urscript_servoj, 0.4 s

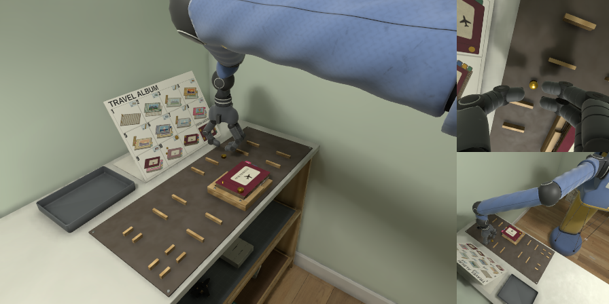R joints 96 27 118 65 63 16 1, 654 -909 46, 1 0 -100, -99 10 -1, 26, tips 0 -25 159, 15 24 160, -15 23 160. Torso joints 747. Base. Camera 358 16 633, 24 -81 -53, -96 -29 0
servoj([1.6675, 0.4631, 2.0630, 1.1346, 1.1056, 0.2850, 0.0256])
rq_move(211)
set_thumb([0.000, -0.025, 0.159])
set_index([0.015, 0.024, 0.160])
set_middle([-0.015, 0.023, 0.160])
set_torso([0.747])
set_base([0.000, 0.000, 0.0000])

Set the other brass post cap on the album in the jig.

servoj([1.6295, 0.4686, 2.0898, 1.1140, 1.0873, 0.2660, 0.0374])
set_base([0.000, 0.000, -0.0001])
